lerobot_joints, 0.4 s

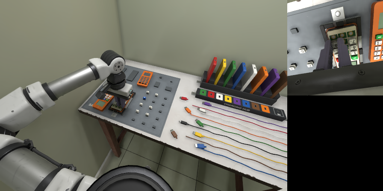R joints -59 96 84 122 82 92 154, 646 -14 36, -1 0 -100, 60 80 0, 11. Torso joints 524. Base. Camera 247 -20 513, 66 -17 -74, -25 -97 0
{"j1.pos": -59.4, "j2.pos": 95.8, "j3.pos": 84.1, "j4.pos": 121.9, "j5.pos": 81.6, "j6.pos": 92.1, "j7.pos": 153.6, "grip.pos": 10, "t1.pos": 524.2, "forward.pos": 0.0, "left.pos": 0.0, "turn_left.pos": 0.0}

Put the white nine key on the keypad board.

{"j1.pos": -59.7, "j2.pos": 95.7, "j3.pos": 84.1, "j4.pos": 122.3, "j5.pos": 82.1, "j6.pos": 91.8, "j7.pos": 153.5, "grip.pos": 20, "t1.pos": 524.2, "forward.pos": 0.1, "left.pos": -0.1, "turn_left.pos": 0.0}
